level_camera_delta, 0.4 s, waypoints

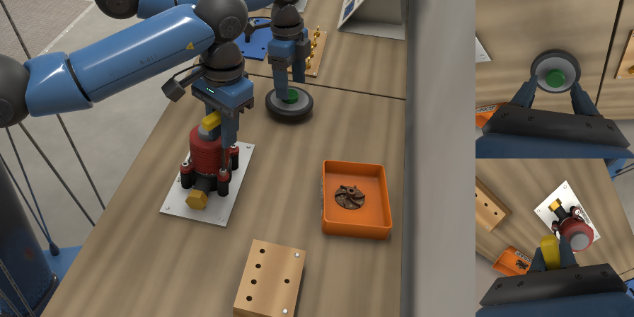R -18 553 629, 0 100 0, -73 0 69, 22. L 129 639 899, 13 99 -9, 55 0 83, 66. Base. Camera 711, 1 70 72, 100 -2 0

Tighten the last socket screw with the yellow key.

R502500500500401500478 L500500500500500500500 B500500500
